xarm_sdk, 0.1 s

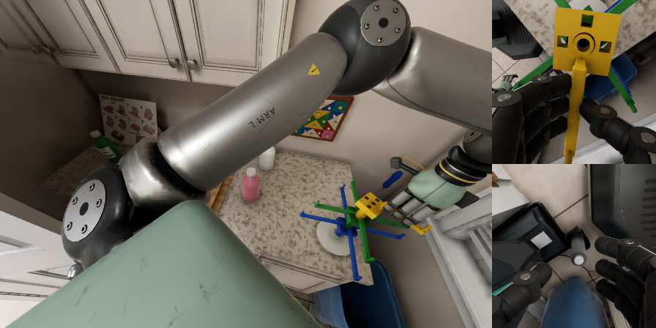R 61 -327 558, -1 0 -100, 0 100 0, 40, tips 0 -30 145, 23 28 146, 0 28 146, -23 28 146. L 539 -99 1250, -8 1 -100, 97 -22 -8, 6, tips 0 13 144, 23 -10 147, 0 -10 146, -23 -11 146. Base. Head 45 48. Camera 110 53 1662, 47 47 -74, 70 -71 0
right.set_servo_cartesian([61.4, -326.8, 557.9, -179.9, -0.7, -179.9])
right.set_gripper_position(268)
right.move_thumb(0.0, -29.9, 144.8)
right.move_index(23.0, 27.6, 146.4)
right.move_middle(0.0, 27.6, 146.4)
right.move_ring(-23.0, 27.6, 146.4)
left.set_servo_cartesian([539.4, -99.2, 1250.1, -175.5, 0.5, 77.5])
left.set_gripper_position(40)
left.move_thumb(0.0, 13.3, 144.2)
left.move_index(23.0, -9.8, 146.6)
left.move_middle(0.0, -10.4, 146.4)
left.move_ring(-23.0, -10.9, 146.4)
base.move(0.0, 0.0, 0.0)
head.move(44.7, 48.0)

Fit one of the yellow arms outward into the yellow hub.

right.set_servo_cartesian([61.4, -326.6, 558.0, -179.8, -0.7, -179.9])
right.set_gripper_position(270)
right.move_thumb(0.0, -29.8, 144.9)
right.move_index(23.0, 27.9, 146.5)
right.move_middle(0.0, 27.9, 146.5)
right.move_ring(-23.0, 27.9, 146.5)
left.set_servo_cartesian([539.6, -99.3, 1244.7, -175.5, 0.5, 77.4])
left.set_gripper_position(0)
left.move_thumb(0.0, -10.7, 132.1)
left.move_index(23.0, 4.2, 140.6)
left.move_middle(0.0, 3.6, 140.4)
left.move_ring(-23.0, 2.9, 140.7)
base.move(0.1, 0.1, 0.0)
head.move(44.6, 48.0)
